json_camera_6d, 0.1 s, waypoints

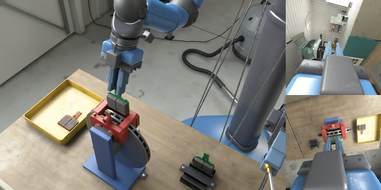R -70 -19 821, -19 83 52, -82 -42 38, 17. L 234 125 560, -60 60 -54, 0 67 74, 14. Base. Camera 1727, 0 -67 -74
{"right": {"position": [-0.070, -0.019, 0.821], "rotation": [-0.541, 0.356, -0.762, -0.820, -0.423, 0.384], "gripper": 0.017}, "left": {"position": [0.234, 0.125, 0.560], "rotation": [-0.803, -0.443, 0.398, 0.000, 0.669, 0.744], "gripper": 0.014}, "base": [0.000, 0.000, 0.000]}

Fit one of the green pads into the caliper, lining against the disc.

{"right": {"position": [-0.070, 0.001, 0.843], "rotation": [-0.534, 0.343, -0.773, -0.823, -0.419, 0.383], "gripper": 0.000}, "left": {"position": [0.233, 0.125, 0.560], "rotation": [-0.803, -0.442, 0.398, 0.000, 0.670, 0.743], "gripper": 0.000}, "base": [0.000, 0.000, 0.000]}
